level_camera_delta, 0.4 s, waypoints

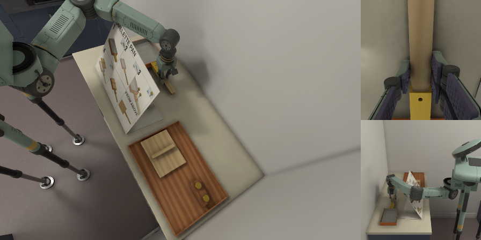R 48 790 628, 0 100 0, -85 0 -53, 26. Base. Camera 824, 15 89 44, 99 -17 0

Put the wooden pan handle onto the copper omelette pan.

R500500501500500500514 B500500500
